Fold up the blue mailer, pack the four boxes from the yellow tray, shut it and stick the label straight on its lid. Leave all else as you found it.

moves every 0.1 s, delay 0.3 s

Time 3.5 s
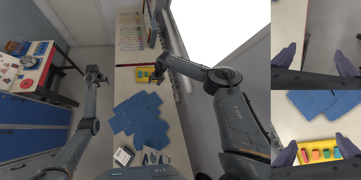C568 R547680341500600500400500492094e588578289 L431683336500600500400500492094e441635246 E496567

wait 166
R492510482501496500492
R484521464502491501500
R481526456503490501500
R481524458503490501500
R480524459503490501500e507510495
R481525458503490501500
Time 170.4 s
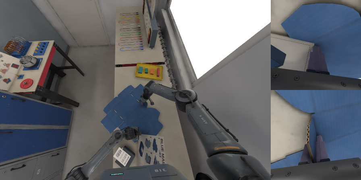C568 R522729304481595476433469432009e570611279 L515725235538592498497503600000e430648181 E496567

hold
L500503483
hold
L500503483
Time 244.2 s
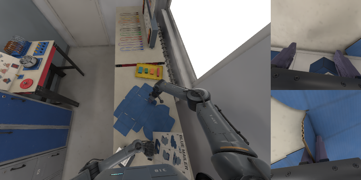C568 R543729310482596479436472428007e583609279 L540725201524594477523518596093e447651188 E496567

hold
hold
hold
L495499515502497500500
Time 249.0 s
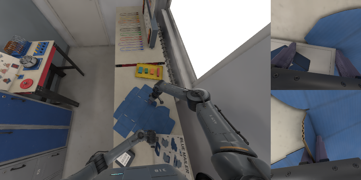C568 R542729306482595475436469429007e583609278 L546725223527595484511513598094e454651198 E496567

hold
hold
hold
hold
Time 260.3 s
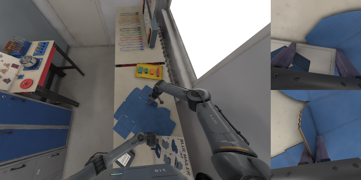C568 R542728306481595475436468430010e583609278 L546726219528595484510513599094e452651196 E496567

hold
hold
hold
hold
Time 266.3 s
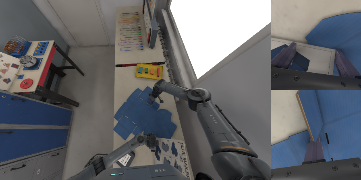C568 R542728309482596479435473429000e583608279 L546726215527594482510516598093e452651194 E496567

hold
hold
hold
hold
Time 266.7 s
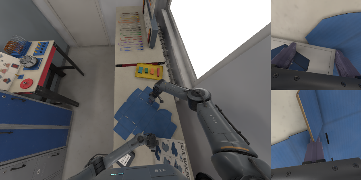C568 R542728310482596479435473429000e583608279 L546726215527594482509516598093e452651194 E496567

hold
hold
hold
hold
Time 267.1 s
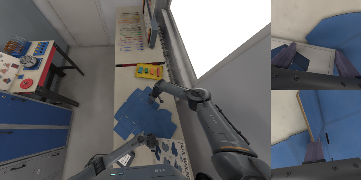C568 R542728309482596479435473429000e583608279 L546726215527594482510516598093e452651194 E496567

hold
hold
hold
hold
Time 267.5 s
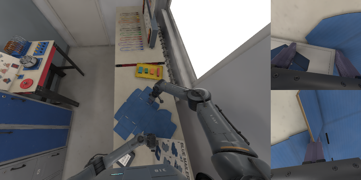C568 R542728309482596479435473429000e583608279 L546726215527594482510516598093e452651194 E496567

hold
hold
hold
hold
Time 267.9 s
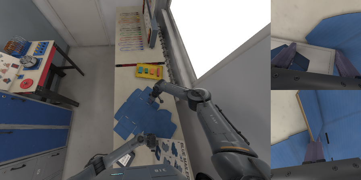C568 R542728309482596479435473429000e583608279 L546726215527594482510516598093e452651194 E496567

hold
hold
hold
hold
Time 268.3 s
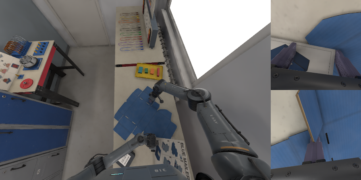C568 R543728309482596479435473429000e583608279 L546726215527594482510516598093e452651194 E496567

hold
hold
hold
hold
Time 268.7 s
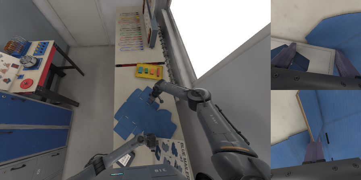C568 R542728309482596479435473429000e583608279 L546726215527594482510516598093e452651194 E496567

hold
hold
hold
hold
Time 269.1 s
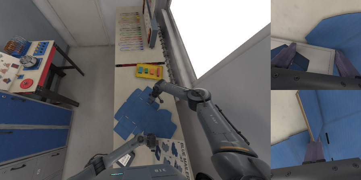C568 R543728309482596479435473429000e583608279 L546726215527594482510516598093e452651194 E496567

hold
hold
hold
hold
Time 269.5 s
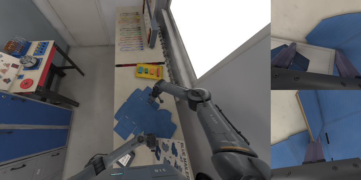C568 R543728309482596479435473429000e583608279 L546726215527594482510516598093e452651194 E496567

hold
hold
hold
hold
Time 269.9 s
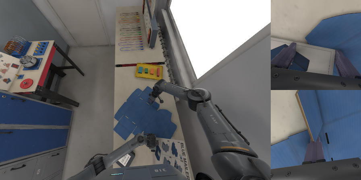C568 R542728309482596479435473429000e583608279 L546726215527594482510516598093e452651194 E496567

hold
hold
hold
hold
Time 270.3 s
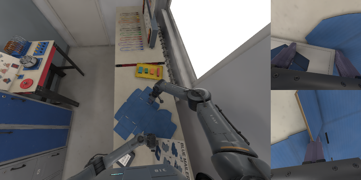C568 R543728309482596479435473429000e583608279 L546726215527594482510516598093e452651194 E496567

hold
hold
hold
hold
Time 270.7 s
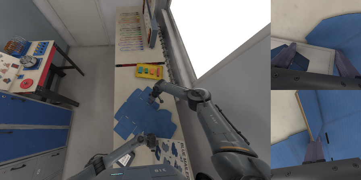C568 R542728310482596479435473429000e583608279 L546726215527594482510516598093e452651194 E496567

hold
hold
hold
hold
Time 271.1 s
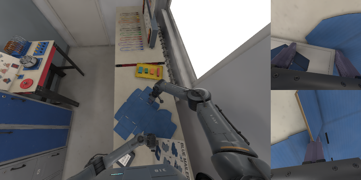C568 R542728310482596479435473429000e583608279 L546726215527594482510516598093e452651194 E496567

hold
hold
hold
R497498496499497501538
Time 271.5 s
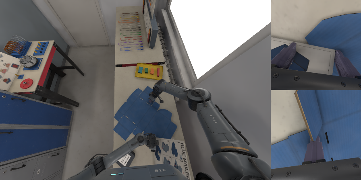C568 R543728309482596479435473429000e583608279 L546726215527594482510516598093e452651194 E496567

R496495492499494501500
R501495489500494501500
R509498486500496501500
R517499483
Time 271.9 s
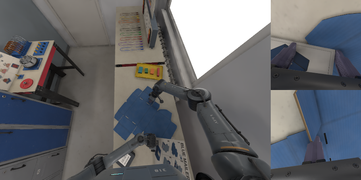C568 R542728308482596478438471427000e583608279 L546726215527594482510516598093e452651194 E496567

R521500481
R524501481499500500500
R523501481499500500484
R517502484
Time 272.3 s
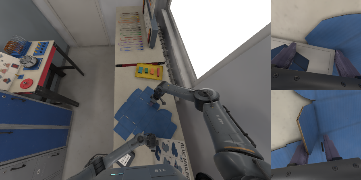C568 R547727302482596477442471424038e591606278 L546726215527594482510516598093e452651194 E496567

R512503487
R506504490
R504504492
R502503495
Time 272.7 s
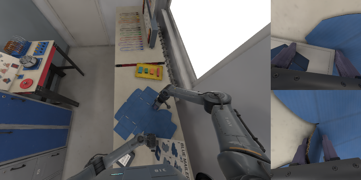C567 R548729296482596477442471424026e594607276 L539727217528594482510516598093e445652196 E496567

hold
hold
R500500500500500500478
hold
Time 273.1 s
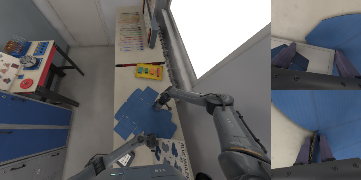C568 R557729292482596477442471424022e604606273 L546726215527594482510516598093e452651194 E496567

hold
hold
hold
hold
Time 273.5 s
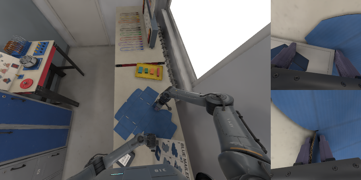C568 R557729292482596477442471424014e604606273 L546726215527594482510516598093e452651194 E496567

hold
hold
hold
hold
hold
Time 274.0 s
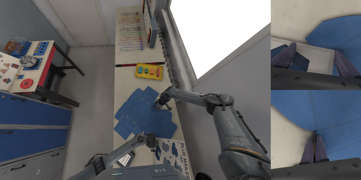C568 R557729291482595476442470424007e604606273 L546726216527594482509516598094e452651194 E496567

hold
hold
hold
hold
